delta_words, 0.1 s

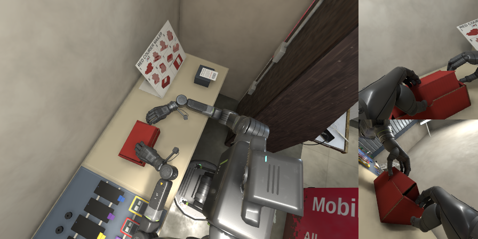R -144 945 373, -67 65 -34, -51 -75 -42, 32, tips 15 23 125, 21 71 126, 4 70 125, -12 71 122, -28 73 110. L -162 904 218, -30 80 52, 79 51 -33, 47, tips 15 -15 124, 21 -75 125, 4 -80 125, -12 -81 121, -27 -77 109. Base. Camera 1873, 2 92 39, 100 -2 0

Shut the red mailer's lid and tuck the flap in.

R right 1 down 6 tipaway 1 tipright 1 close 15t500500500i499486497m500500500r500500500l500500500 L right 9 down 20 near 7 tipnear 4 ccw 2 tipright 2 open 3t499502500i500500500m500501500r500500500l500500500 B500500500
